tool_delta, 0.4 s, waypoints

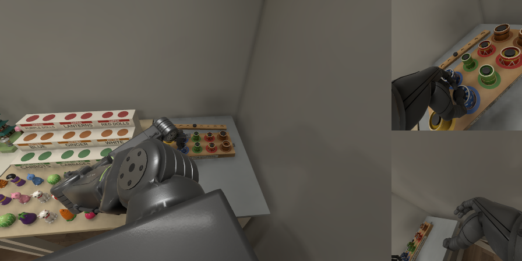R 242 479 6, -42 14 90, 89 25 38, 55, tips 12 6 104, 20 73 106, 6 73 105, -9 34 55, -18 32 50. L -68 560 482, 13 99 -10, -7 -9 -99, 10, tips 15 -23 91, 15 -54 92, 6 -38 52, -9 -35 47, -18 -35 43. Base. Head 69 44. Camera 627, 0 69 72, 100 0 0

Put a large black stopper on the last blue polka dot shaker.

R500500500t500500500i500500500m500499500r500500499l500500500 L501501501513491501501t500502500i500499500m500500500r500500500l500500500
